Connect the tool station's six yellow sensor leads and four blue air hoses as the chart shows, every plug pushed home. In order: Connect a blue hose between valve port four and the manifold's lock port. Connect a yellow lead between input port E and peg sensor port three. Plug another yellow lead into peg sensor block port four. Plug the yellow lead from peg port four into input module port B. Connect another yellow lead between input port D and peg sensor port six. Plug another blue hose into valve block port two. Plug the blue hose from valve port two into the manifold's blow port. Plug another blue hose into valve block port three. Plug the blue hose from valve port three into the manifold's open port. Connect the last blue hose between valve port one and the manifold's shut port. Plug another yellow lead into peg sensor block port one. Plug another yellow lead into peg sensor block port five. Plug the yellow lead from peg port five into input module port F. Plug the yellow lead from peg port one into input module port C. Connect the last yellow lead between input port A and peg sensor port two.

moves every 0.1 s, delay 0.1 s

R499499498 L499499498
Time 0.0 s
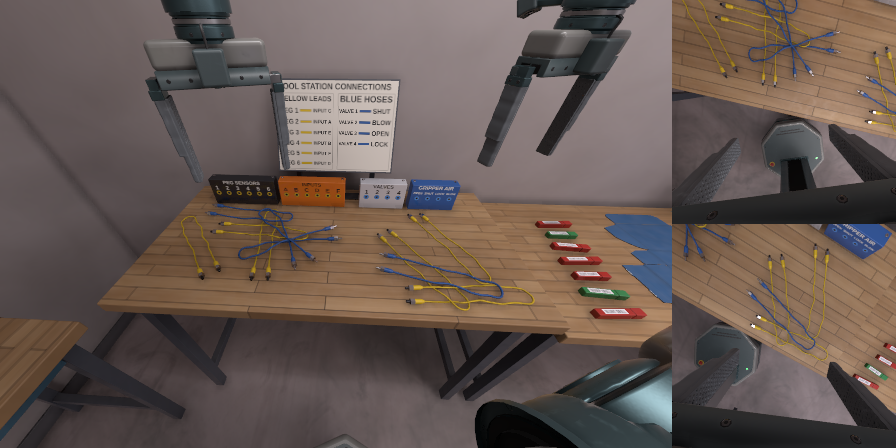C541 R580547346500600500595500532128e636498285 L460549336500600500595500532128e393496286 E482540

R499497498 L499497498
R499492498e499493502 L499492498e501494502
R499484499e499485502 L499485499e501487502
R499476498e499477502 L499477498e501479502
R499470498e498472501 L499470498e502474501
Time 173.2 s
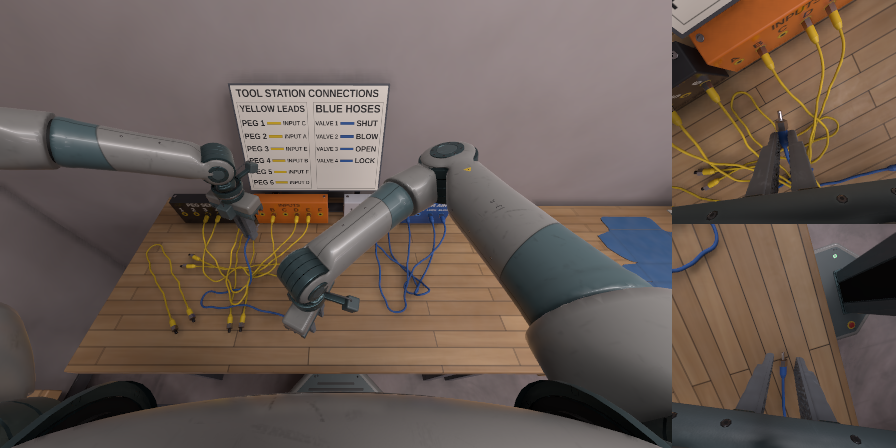C553 R486657289500600500456500410030e555576336 L434648349500600500593500463012e369541311 E500552

hold
R502499499 L503499499
hold
hold
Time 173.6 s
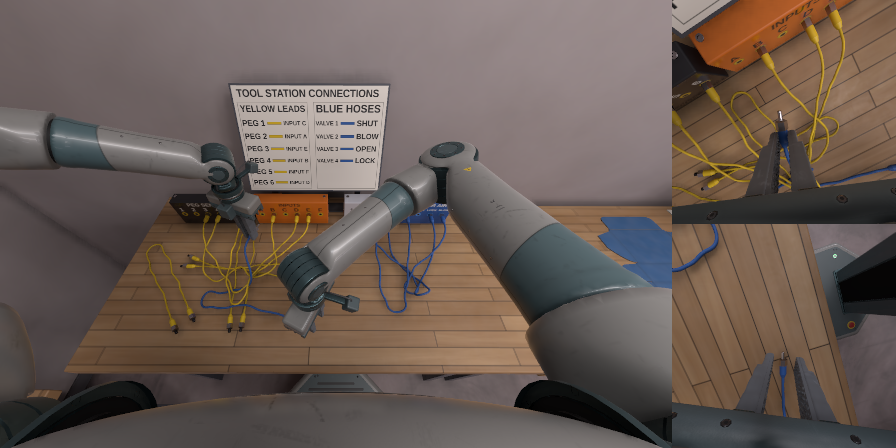C553 R486657289500600500456500410030e555576336 L435648349500600500593500463012e370541312 E500552

hold
hold
hold
R490510503500496500500
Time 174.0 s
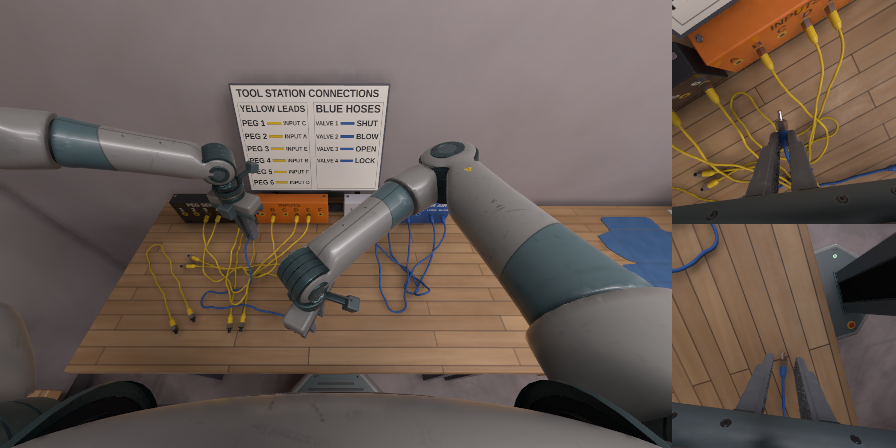C553 R486657289500600500456500410030e555576336 L435648349500600500593500463012e370541312 E500552

R478522507500492500500
R470534510500489500500
R471539510500489500500
R480539507
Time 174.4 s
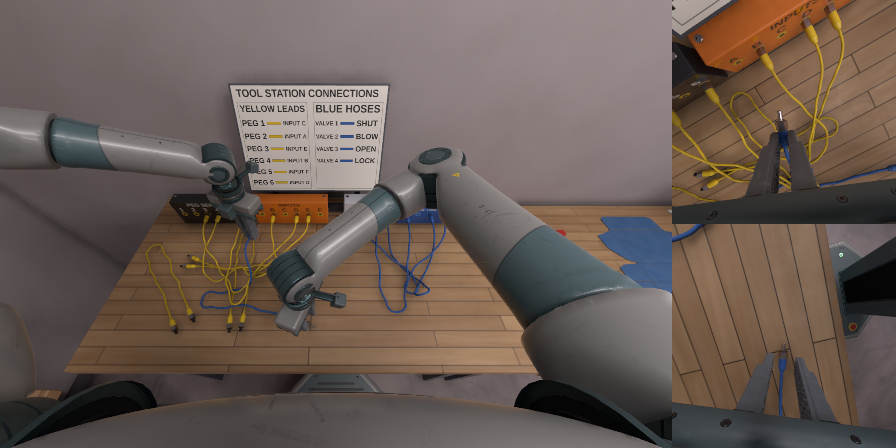C553 R478666292500600500465500406030e548580335 L435648349500600500593500463012e370541312 E500552

R490534503 L501498498
R498523500
hold
hold
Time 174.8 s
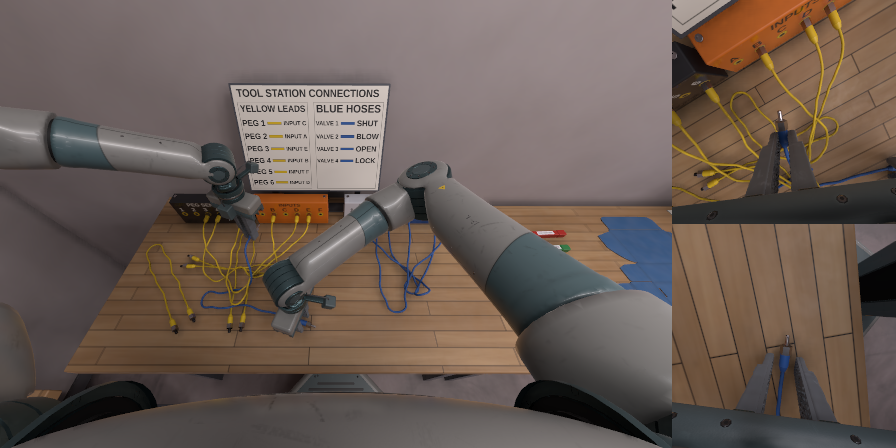C553 R475676293500600500468500405030e546585333 L435648349500600500593500463012e370541312 E500552

hold
hold
hold
R501499499500500500470 L501499499
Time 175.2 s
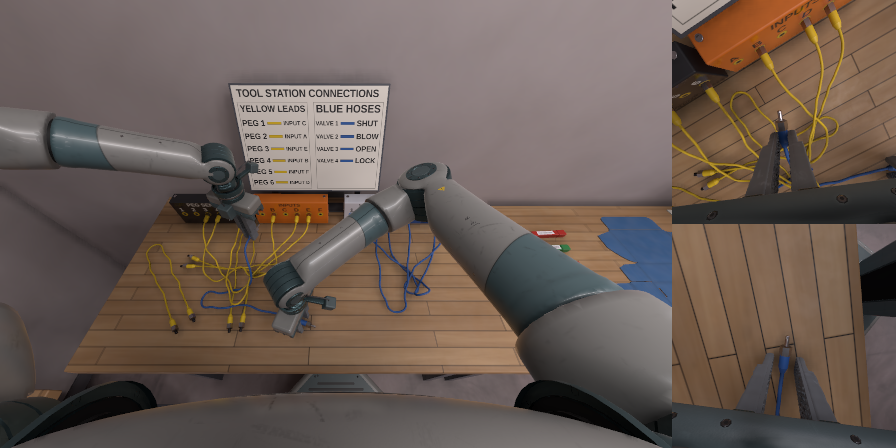C553 R475676293500600500468500405030e546586333 L435648349500600500593500463012e370541311 E500552

hold
hold
hold
R501493500
R501478500
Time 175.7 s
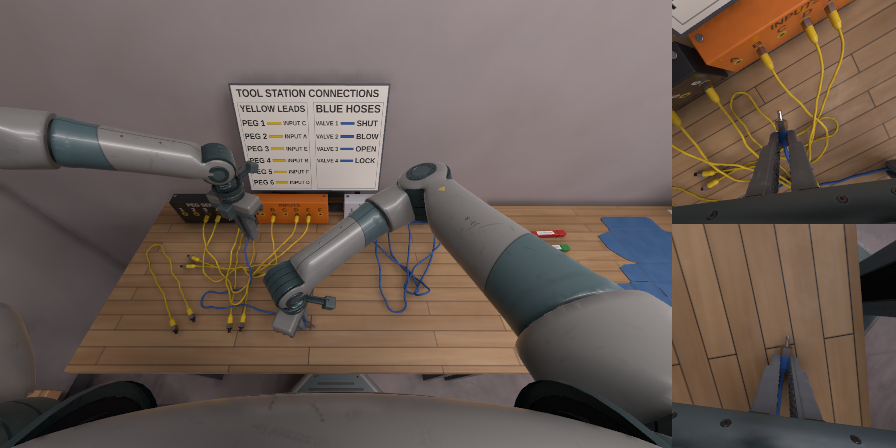C553 R475676293500600500468500405012e546585333 L435648349500600500593500463012e370541312 E500552

R503459500501503500500 L503497499
R507439502500509500500 L506492499500499500500
R513429506500520500500 L511485499501498500500
R522429511500534500500 L517475498501497500500
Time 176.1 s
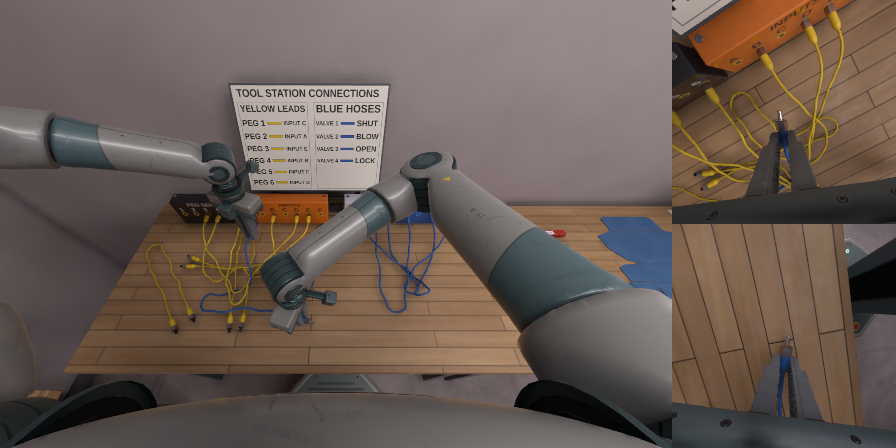C553 R476661293500600500463500407012e549575336 L436647349500600500593500464012e370540312 E500552

R530436514500546499500 L523468498500496500500
R535445517500553499500 L526463499500495500500e516479509
R536451518500556499500 L528461499499495500500
R537455519500557499500 L528460499500495500500
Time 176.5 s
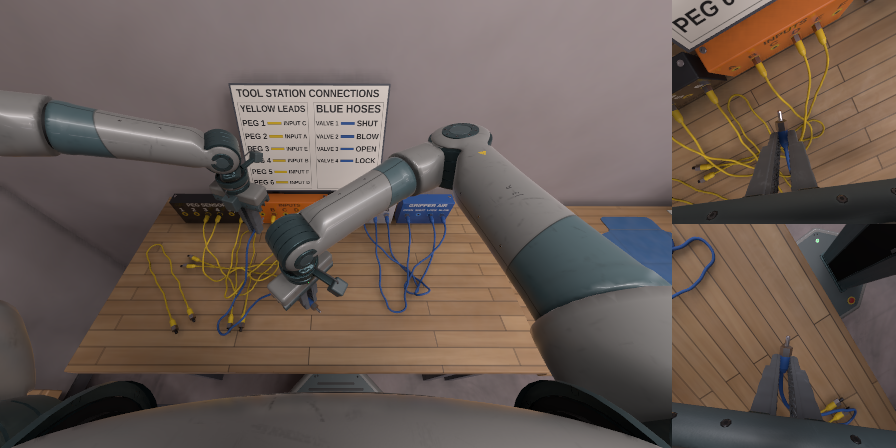C553 R485641299500600500422500438012e562564338 L443637349500600500595500468012e374534314 E500552

R536456518500557499500 L528460498500495500500
R536457519500557500500 L528461498500494500500
R537459519500557500500 L529463498499494500500
R540463520500558500500 L530467498500494500500
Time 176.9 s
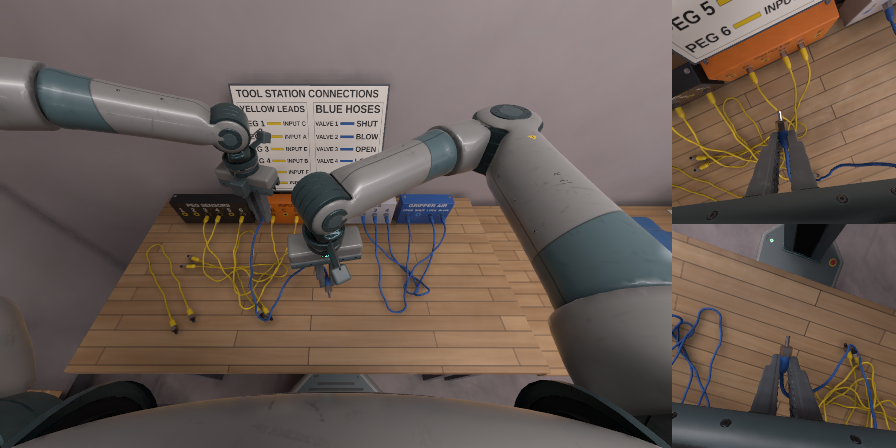C553 R497626305500600500400500499012e577556337 L452624348500600500597500475012e380526316 E500552

R543469521500558499500 L533473498500495500500e526482511
R546477523500558499500 L535479498500495500500
R548484525500557499500 L537485498500496500500
R550490527500557500500 L539490499500496500500
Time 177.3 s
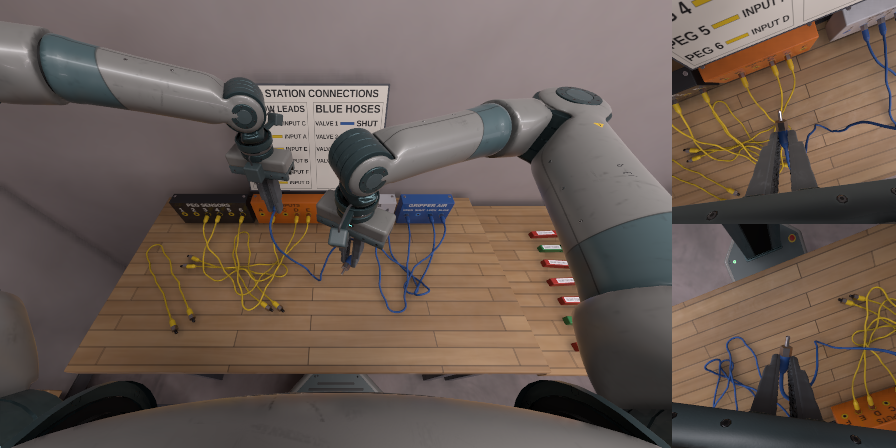C553 R511616313500600500421500562012e595550333 L462615348500600500598500481012e388521320 E500552

R551493527500557500500 L540493499500496500500
R552494528500557500500 L540495499500495500500
R552494528500557499500 L540495498500495500500e537496515
R552494527500557499500 L539495498500495499500e537495513
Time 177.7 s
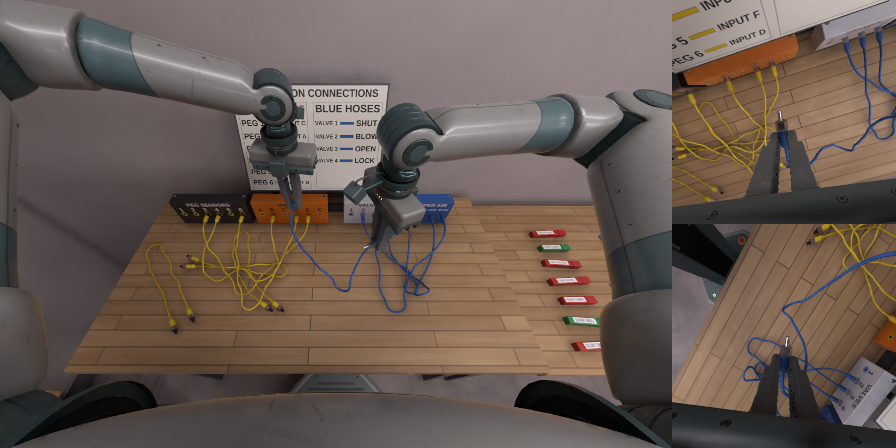C553 R528614323499600500476500597012e615549323 L475613348500600500599500486012e400519325 E500552

R552494527500557499500 L539495498500496499500
R552494527501557499500 L539495498500496499500
R551494527501557499500e537495469 L539495498500496500500
R551494528500557499500 L539495498500495500500
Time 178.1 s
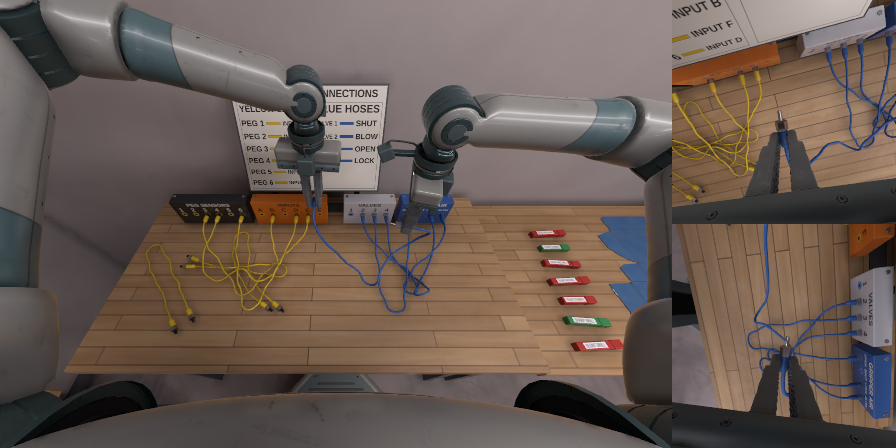C553 R545612332500600500541500591012e629548313 L488612348500600500600500491012e412517329 E500552

R551495528500557499500 L539495499500495500500
R551495528500557500500 L539495499501495499500
R549503529501555499500 L538503501501496499500e538504508
R544520533501551499500 L534521507501497499500e538516511
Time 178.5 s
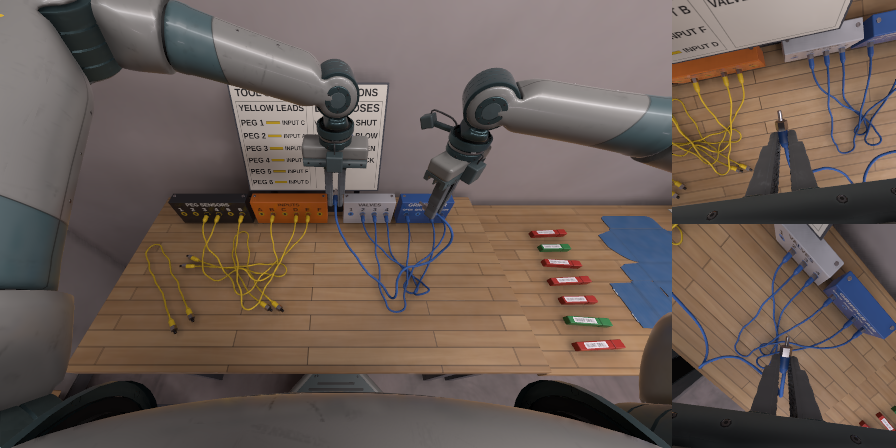C553 R562610342499600499589501546012e639547303 L502610348500600500600500497012e424517332 E500552

R536541535501541499500 L527542514500497500500e535529513
R523560535501527499500 L517561522e528543514
R511572533 L508573526
R502578530502505500500 L502578528
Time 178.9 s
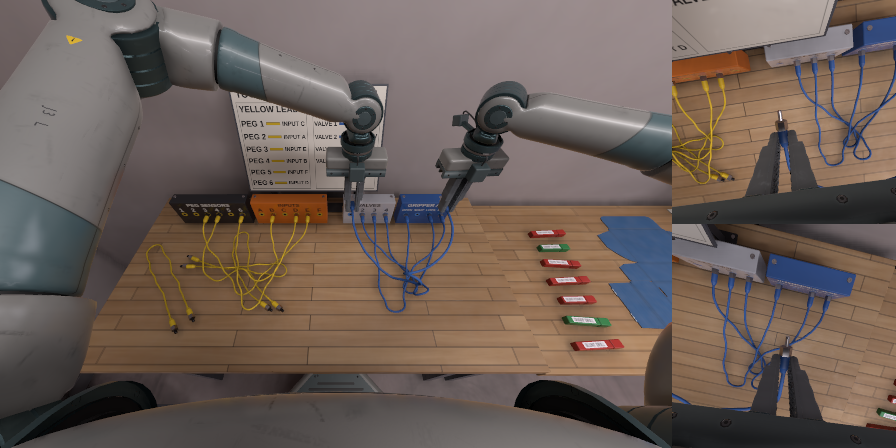C553 R574625354500600499600500502012e639555302 L510625354499600499600501500012e434529336 E500552

R498578527502501500500e483535515 L498578527502500499500
R498573523 L498572524e516554506
R498565520 L498564520
R498554517 L498553517
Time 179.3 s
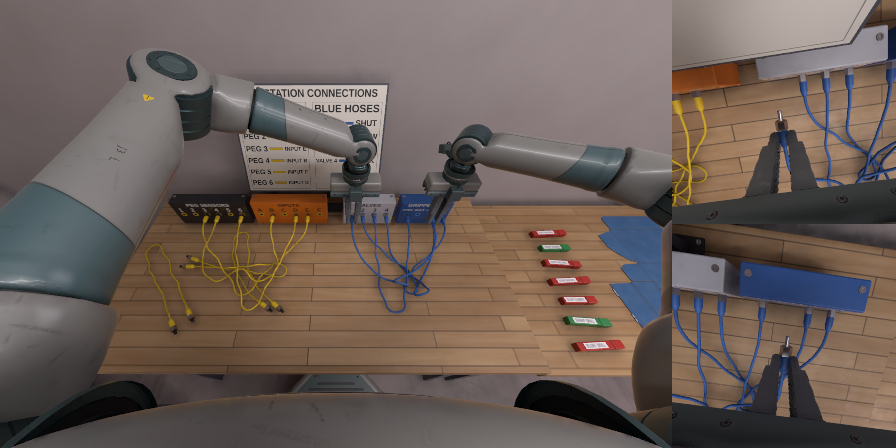C553 R575650363500600500600500499012e634566306 L511650362500600500600500500012e439547338 E500552

R498541512 L498540513
R497524507 L498524508
L498510503
hold
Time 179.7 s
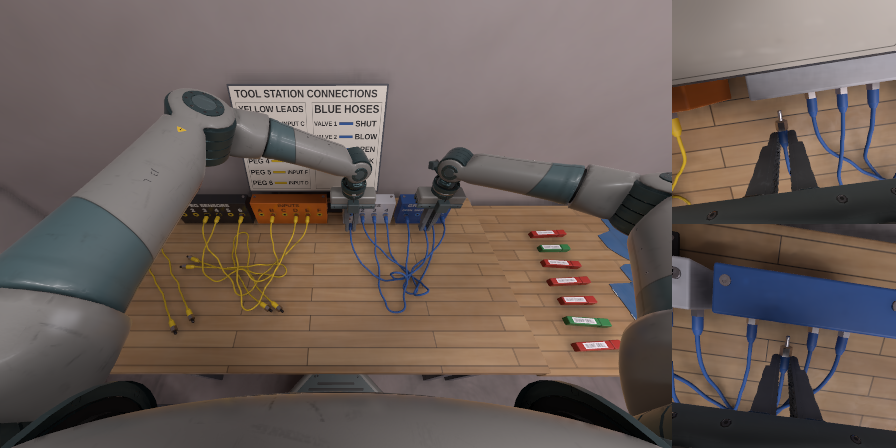C553 R575664367500600500600500500012e631572308 L511664367500600500600500500012e441556338 E500552

hold
hold
hold
hold
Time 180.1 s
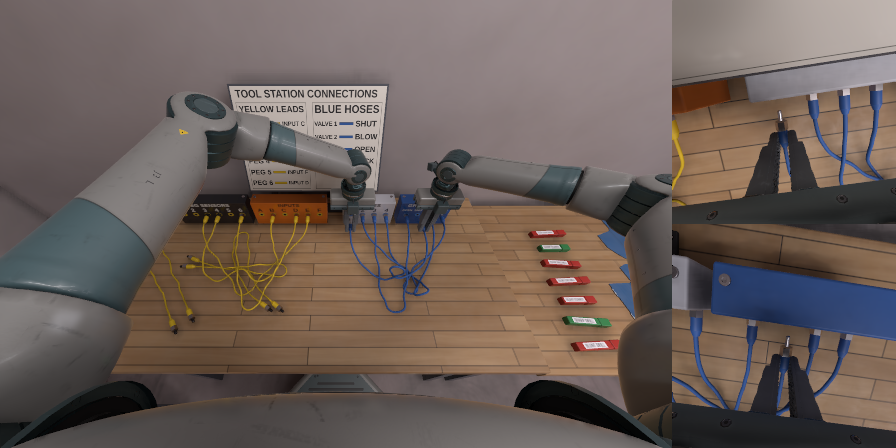C553 R574664368500600501600500500012e631572308 L511664367500600501600500500012e441556338 E500552

L498499499
R497498499
L498499499
L498499500
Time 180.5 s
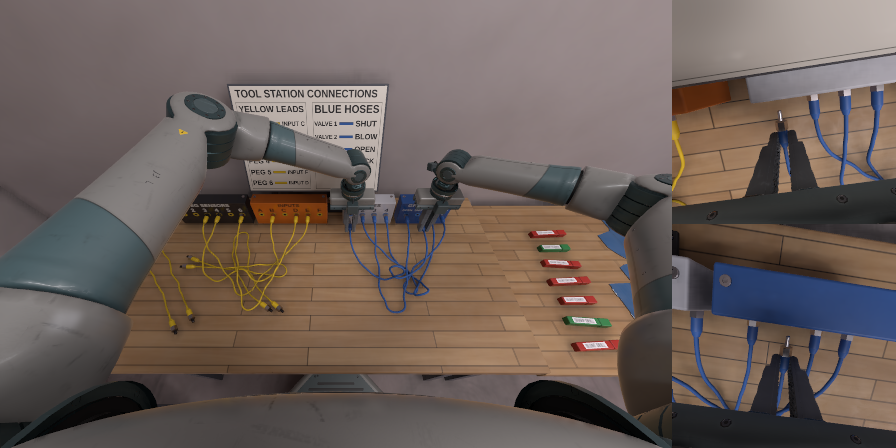C553 R574664368500600501600500500012e631572308 L511664367500600501600500500012e441556338 E500552

hold
hold
hold
R497499503 L502499502
R494499507499500500500 L504499506
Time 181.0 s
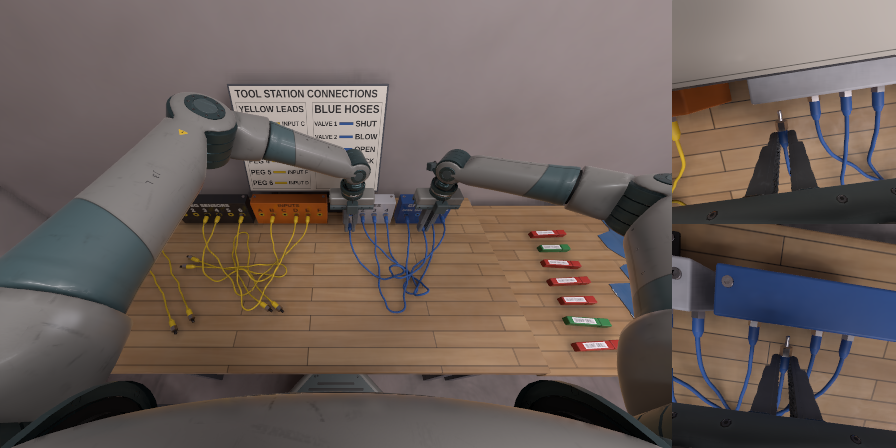C553 R574664368500600501600500500012e631572308 L510664367500600501600500500012e441556338 E500552

R494499511 L504499510499500500500
R496499513 L502499513
R498499513 L500499513
R499498513 L499499513501500500500
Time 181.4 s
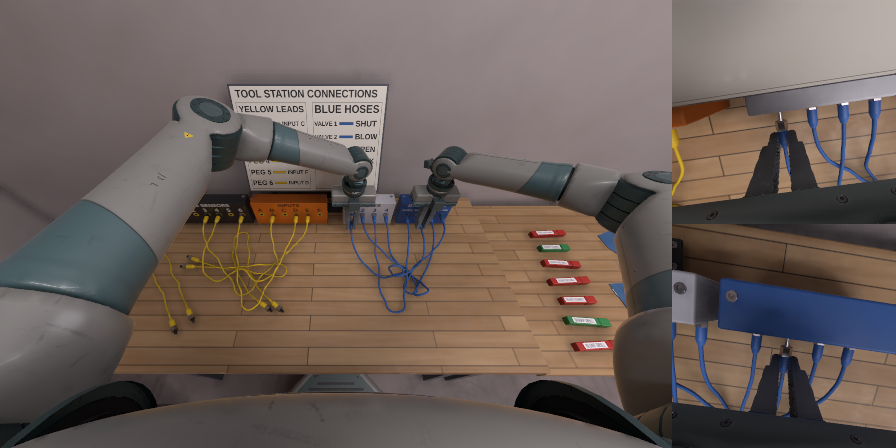C553 R572664371500600500600500500012e627572311 L512664371500600500600500500012e443558338 E500552

R500498513 L499498513
R499498516 L499498515e508504499
R498498518 L499498518e509503499
R498498518 L499498518
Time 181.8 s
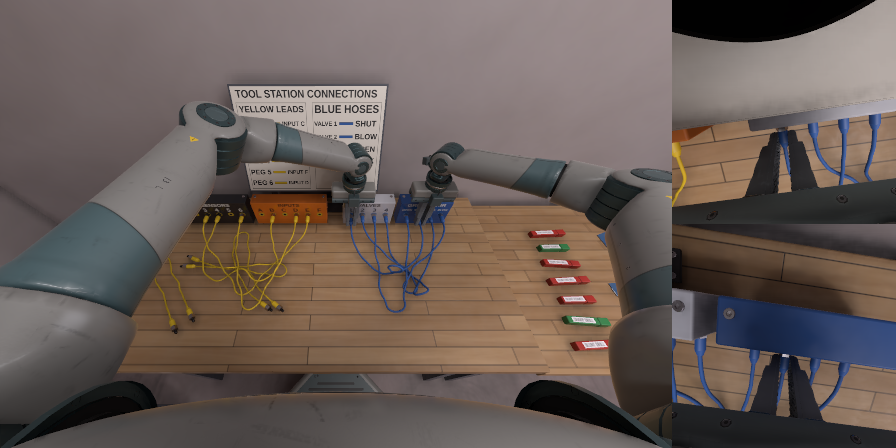C553 R573664376500600498600500500012e624573315 L512664375500600499600500500012e445560339 E500552

L499498517
L499499515
R499499505 L499499505
R499499498 L499499499
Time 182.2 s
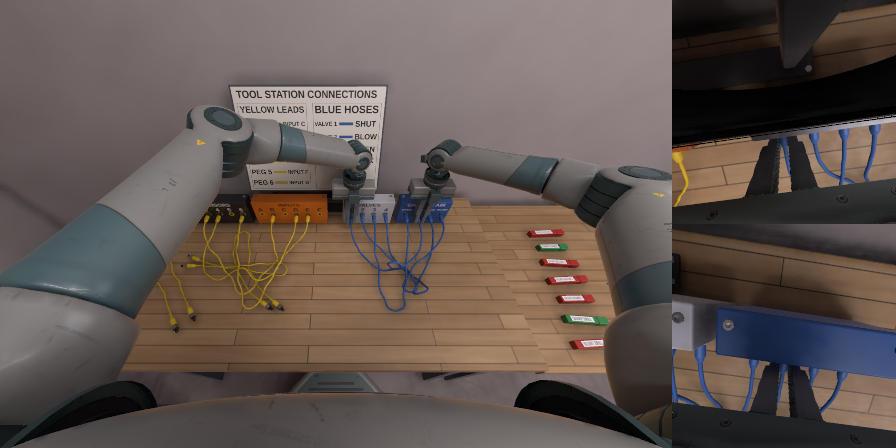C553 R573664378500600497600500500012e623573317 L512664378500600498600500500012e446561340 E500552

R499499497 L499499497
hold
hold
hold
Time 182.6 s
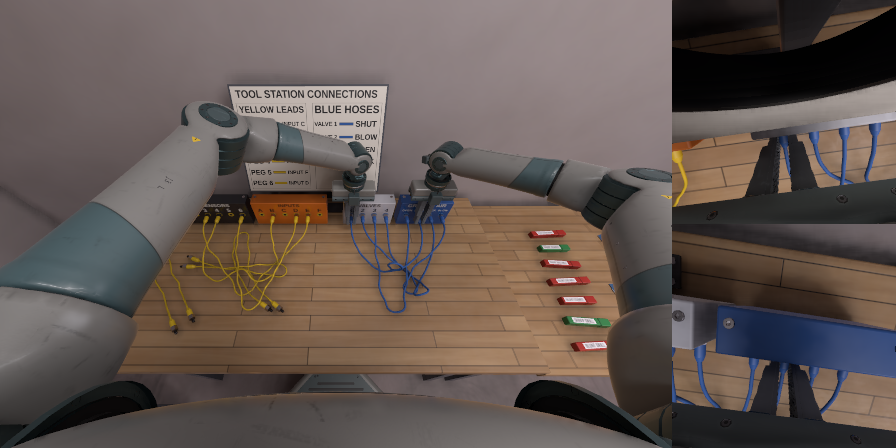C553 R573664376500600499600500500012e625573313 L512664375500600500600500500012e444559338 E500552

hold
hold
hold
L498497497
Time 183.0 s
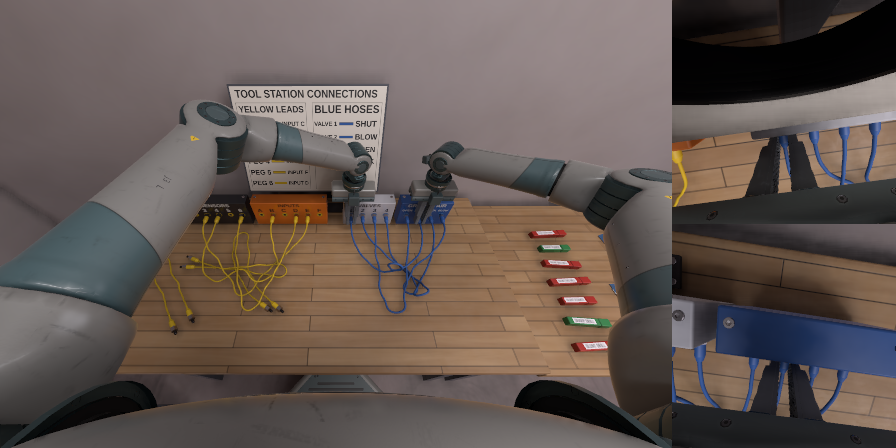C553 R573664376500600500600500500012e625573313 L512664375500600500600500500012e444559338 E500552

hold
hold
hold
R498498498500500500518 L499497497500499500518
hold
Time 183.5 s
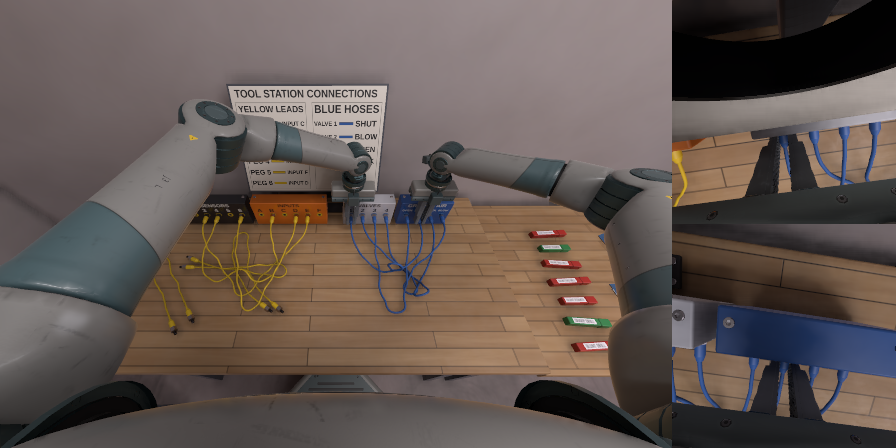C553 R572664375500600499600500500021e625573312 L512664375500600500600500500024e444558337 E500552

hold
hold
R500498498 L499498498
R500489489 L498489489
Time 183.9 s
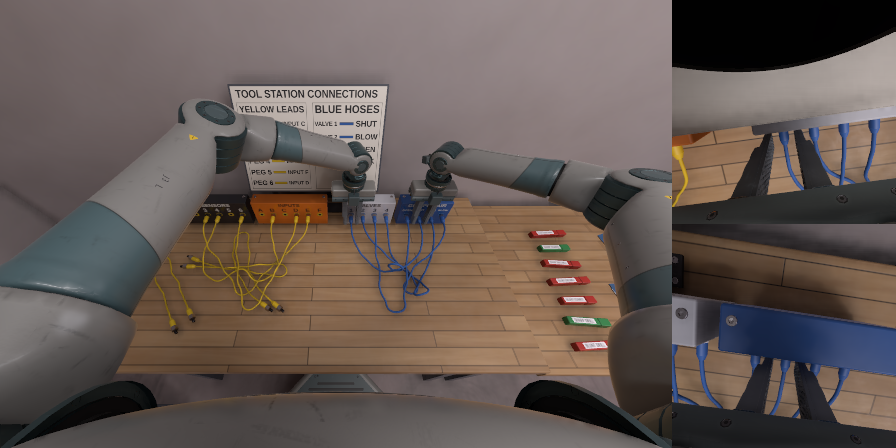C553 R572664376500600499600500500030e625573313 L512664375500600500600500501030e444558338 E500552

R500477478 L493478478500499500500
R499469470e512492492 L475471469500494500500e469469501
R499467468501500499500e518483488 L455470465500489500500e452465499
R499476476 L435480470500484500500e438470495
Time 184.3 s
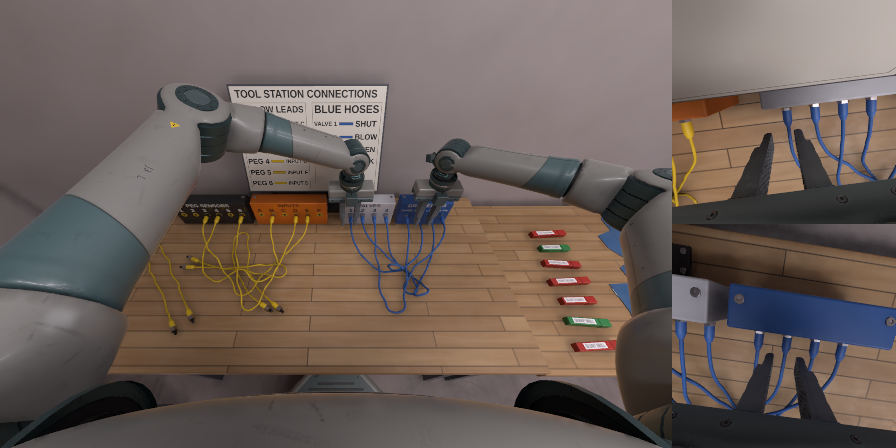C553 R572656368500600500600500500030e631569309 L505656367500600501600500506030e434549338 E500552

R499486485 L422491478499480500500e431481491
R499493493 L416498485499478500500e429489487
R499496495 L414502488499478500500e430491483
R499497496 L414502488499478500500
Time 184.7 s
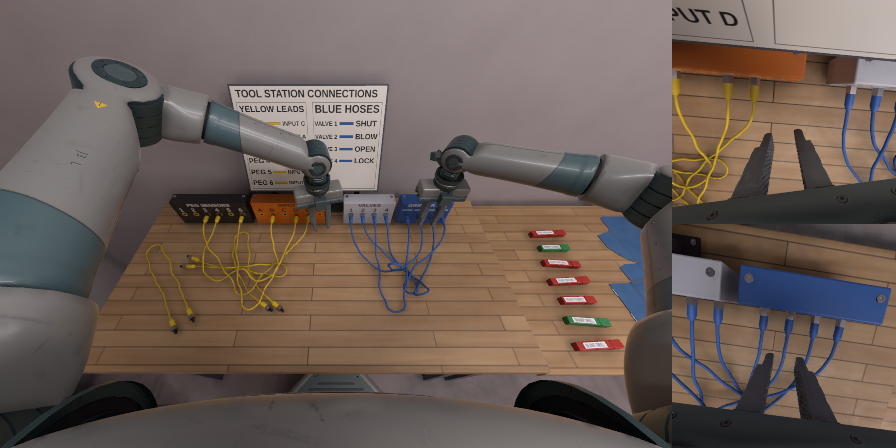C553 R573652364500600500600500500030e634566307 L480654361500600501596499529030e411542334 E500552

R499497495 L415501486499478500500e426504473
R499496495 L415501486499478500500e424511467
R499496495 L414501487500478501500
R499496496 L414502488500478501500
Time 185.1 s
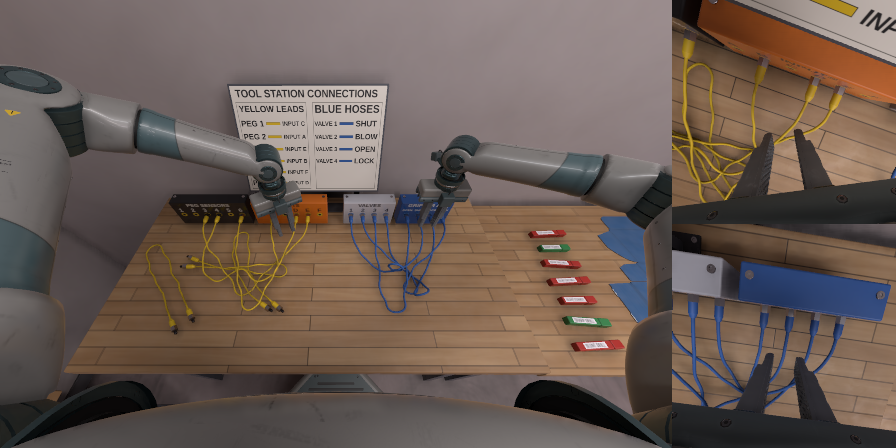C553 R573651363500600500600500500030e634566307 L451654357501600501585499552030e385543324 E500552

R500496496 L415502488500478501500e432515453
R500497496 L416502488499478500500e438515451
R500497495 L415502487499478500500e443512449
R500497495 L415502488500478500500e451505449
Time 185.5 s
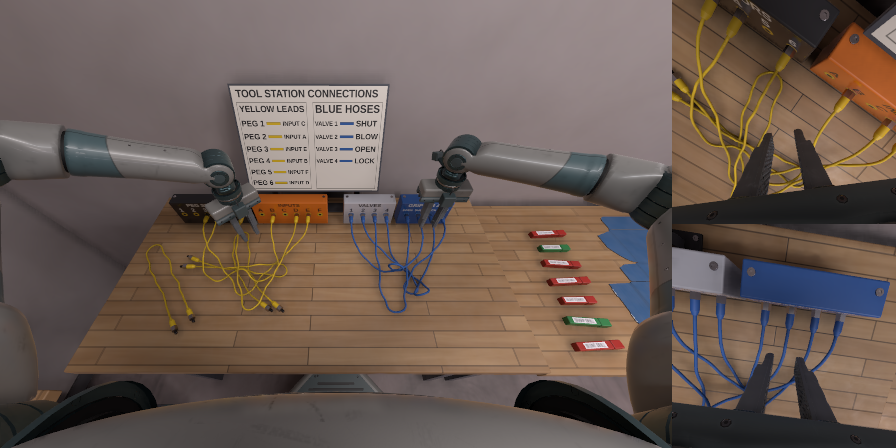C553 R573651362501600500600499500030e635565306 L423655353501600500569500572030e364547307 E500552

R500496496 L416501488500478501500e455505448
R500497496 L417502488500478501500e459512447
R500496497 L419501488500479501500
R500497496 L430502489500482501500
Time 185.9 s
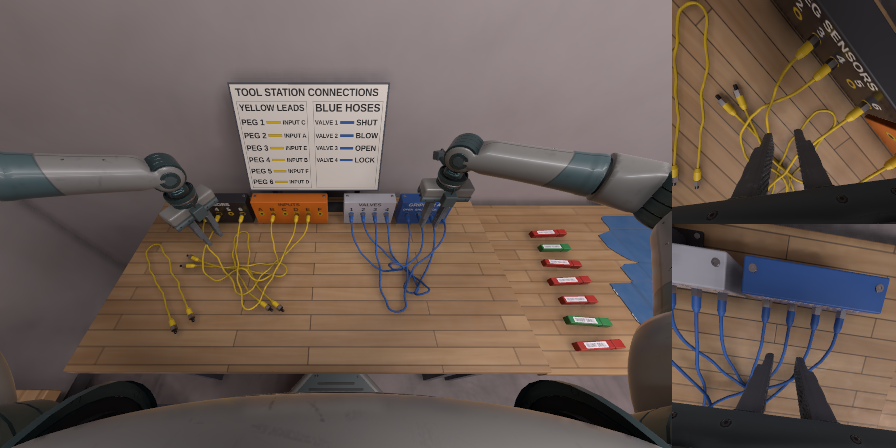C553 R573649361501600500600499500030e636565306 L395656350500600500548500587030e349549289 E500552

L445501492500486501500
L467500495500491501500
L484499497
hold
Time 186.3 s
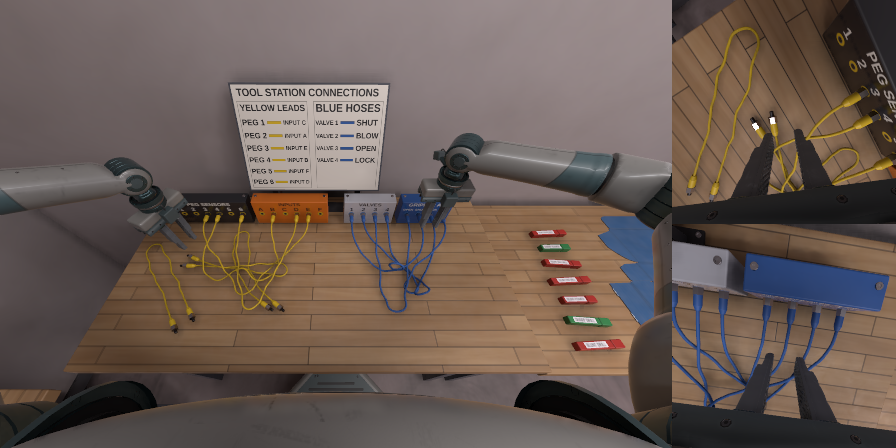C553 R573649361501600500600499500030e636565306 L381656348500600500537500593030e344551280 E500552

hold
L501499499500500500500
hold
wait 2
R501499499
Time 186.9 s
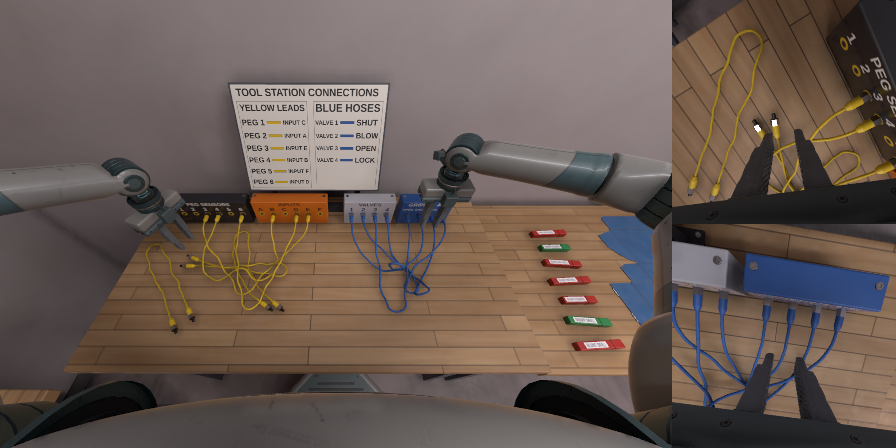C553 R573649361501600500600499500030e636565306 L381656348500600500536500593030e344551280 E500552

R503499499 L502499500
L503499500
hold
R501500499
hold
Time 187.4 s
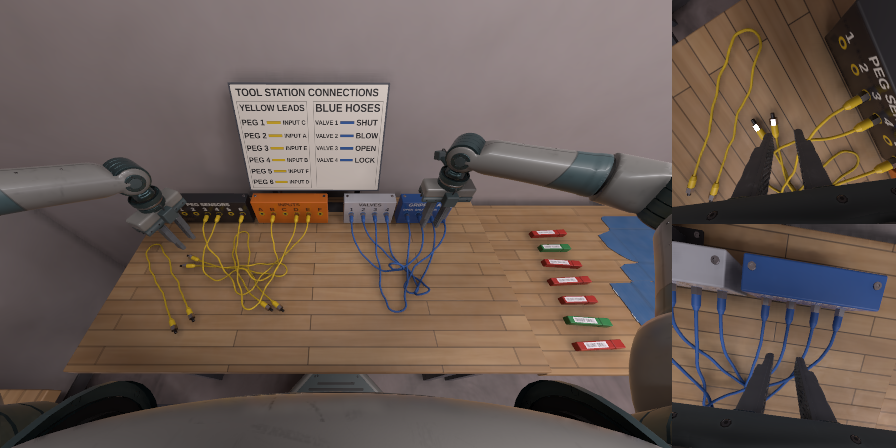C553 R573649361501600500600499500030e636564306 L381656348500600500536500593030e344551281 E500552

hold
hold
L506506492
L512513485
L519523477
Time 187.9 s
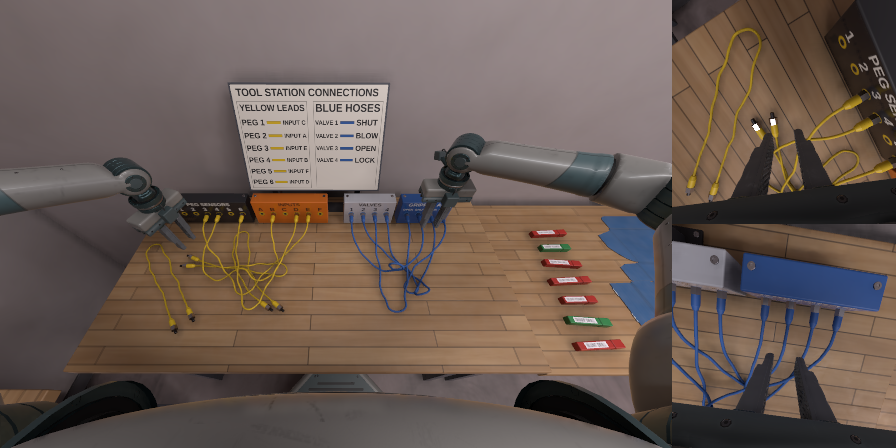C553 R574649361501600500600499500030e636565306 L382657347500600500536500593030e344552280 E500552

L522528474500499500500
L520531477e504511507
L514531484e506512510
L508529491e507509512
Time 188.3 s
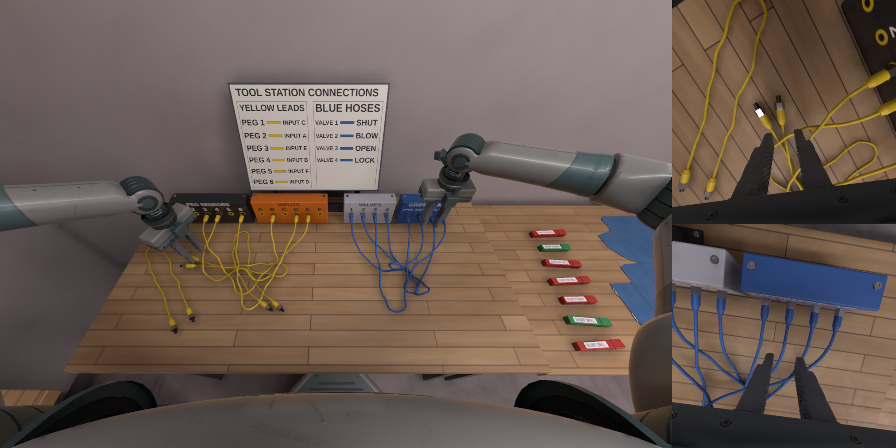C553 R573649361501600500600499500030e636565306 L388667340500600500536500593030e345556282 E500552

L502525496e506509510
L497515503
L491508506
L486504508
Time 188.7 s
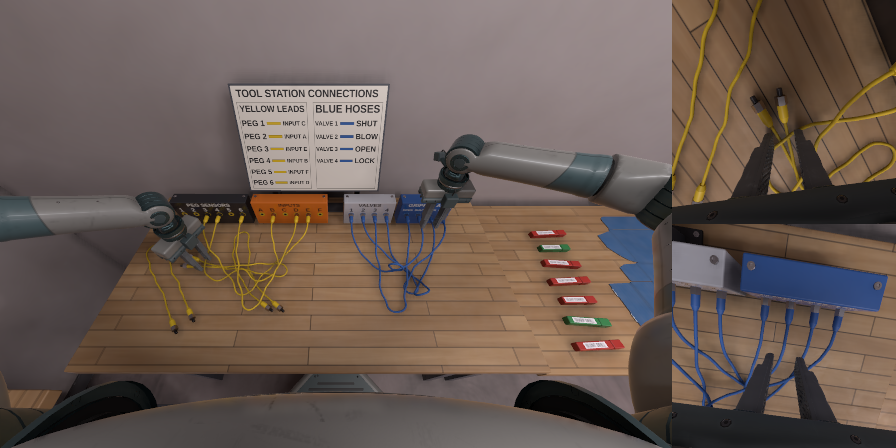C553 R573650361500600500600500500030e636565306 L389675339500600500536500593030e346558284 E500552

R500499499 L483503508
L481503508
L481503507
L485503505
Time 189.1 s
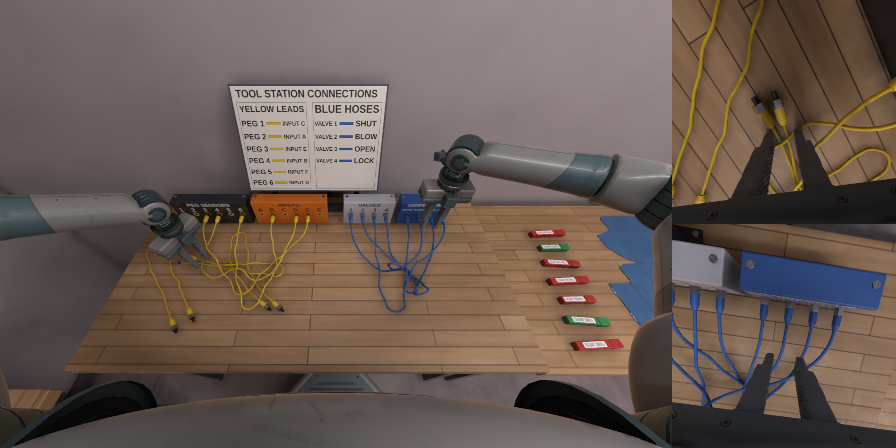C553 R573650361500600500600500500030e636565306 L385675342501600500536500593030e346558284 E500552

L490503502501500501500
hold
hold
hold
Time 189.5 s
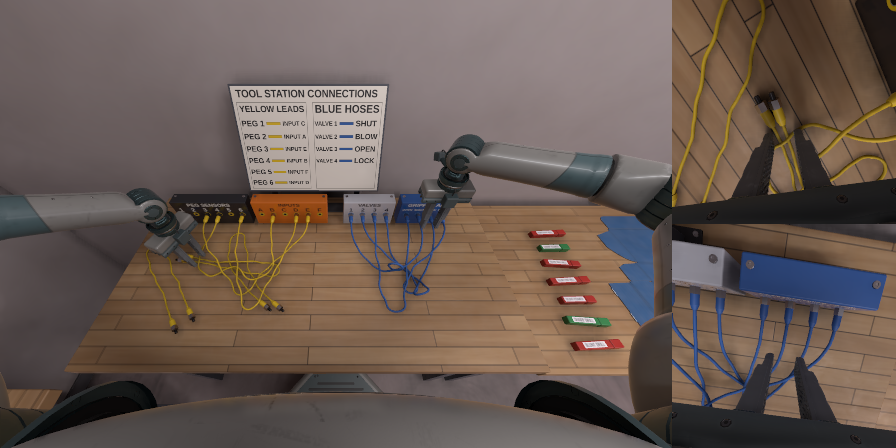C553 R573650361500600500600500500030e636565306 L382675343501600500536500593030e345558283 E500552

L495492499
L494480498
L492465496
L491455493
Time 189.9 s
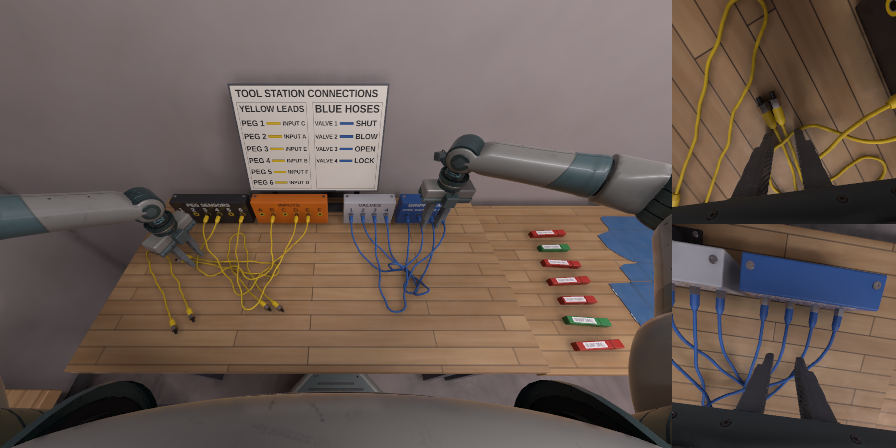C553 R574650361501600500600499500030e636565305 L381672343500600500536500593030e344556280 E500552

L489457490e489484479
L489465490e491487482
L492478493
hold
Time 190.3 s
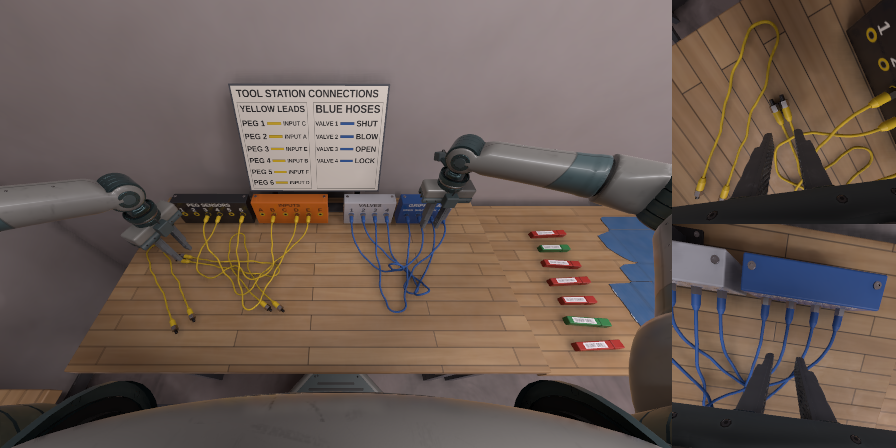C553 R574649361501600500600499500030e636565306 L378659340500600501536499593030e340552273 E500552

hold
hold
hold
hold
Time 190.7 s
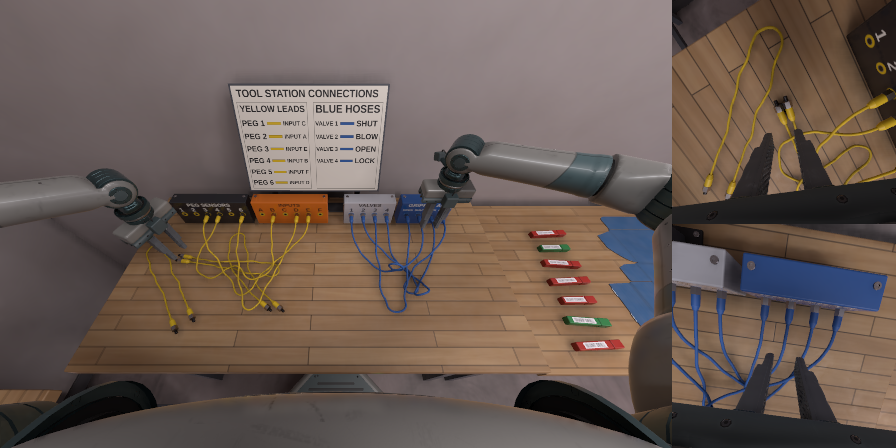C553 R574650361501600500600499500030e636565306 L377657340500600500536500593030e340552272 E500552

hold
L508510506500494500500
L515522514500488500500
L520534519500485500500
L519540519500486500500
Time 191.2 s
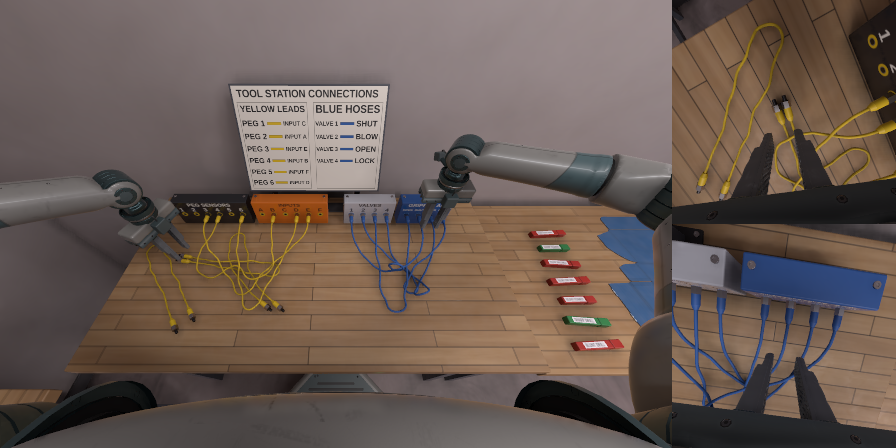C553 R574650361501600500600499500030e636565306 L380661343500600500528500596030e343554279 E500552

L513539512500491500500e517517530
L506533505501495500500e513514521
L496520499501498500500
L489510495
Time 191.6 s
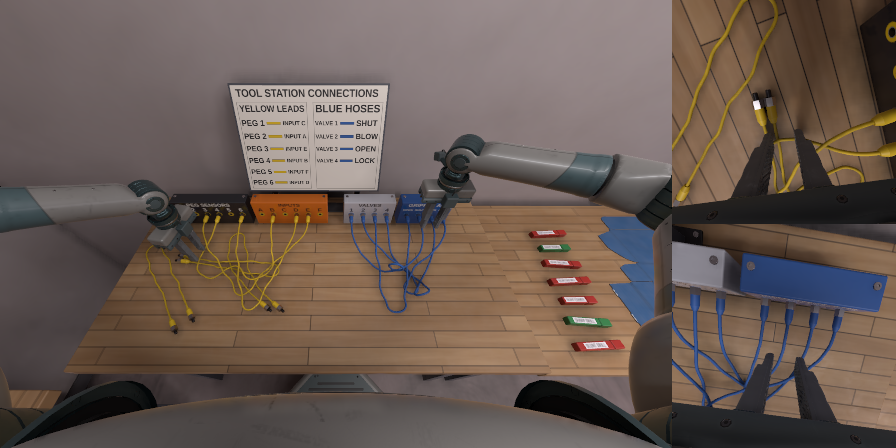C553 R574650360501600500600499500030e636565305 L384674346500600500518500598031e347558286 E500552

L483506495500500500497
L479506497500500501490
L477506498500500501490
L477505501500500501509
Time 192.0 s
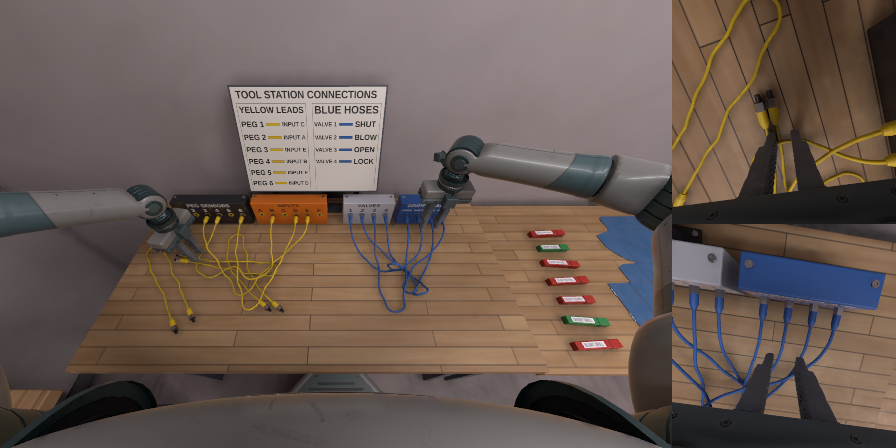C553 R573650361500600500600500500030e635565306 L379675347501600500517500598021e345559284 E500552

L482505499
hold
hold
hold
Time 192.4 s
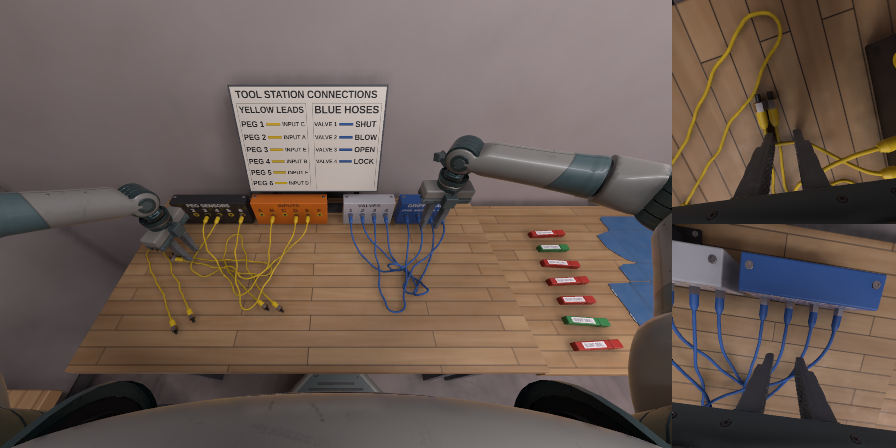C553 R573650361500600500600500500030e635565306 L376675348502600501517499598028e345559283 E500552

L493506495
hold
hold
hold
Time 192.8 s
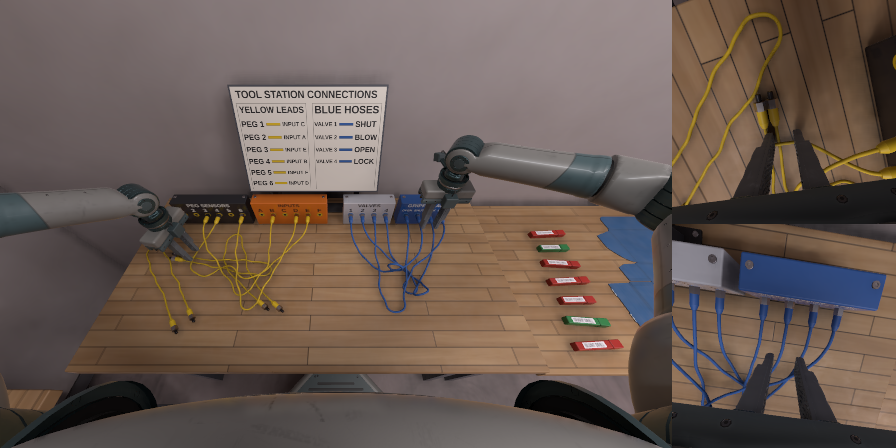C553 R573650361500600500600500500030e635565306 L376675348502600501517499598028e345559283 E500552

hold
L493496495
L493485495498501503500
L491471498
L491460503e497482497
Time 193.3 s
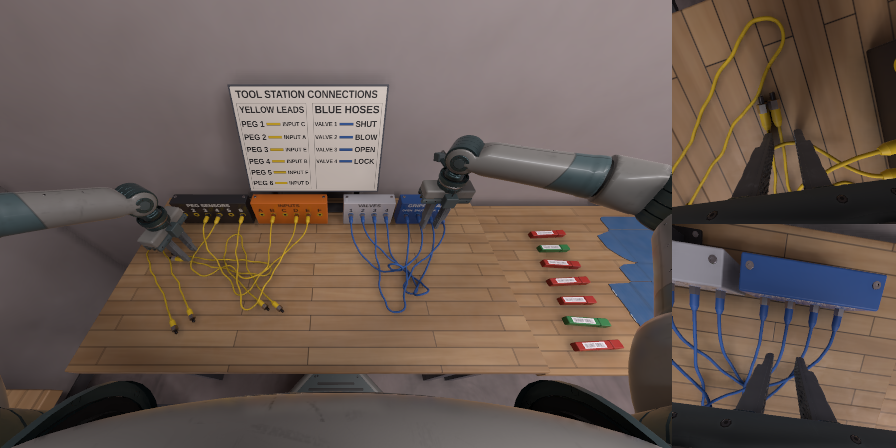C553 R574650360501600500600499500030e636565305 L375672347501600500518500598030e345557281 E500552

L490460506500500502500e497484495
L490467506e499487500
L493480504e501494502
L496490502
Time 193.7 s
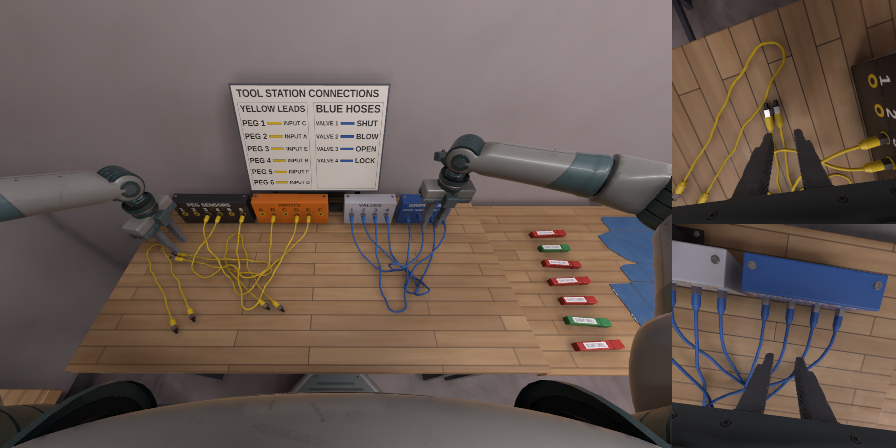C553 R574649361501600500600499500030e636565306 L371660349499600500518501598030e343552279 E500552

hold
hold
hold
hold
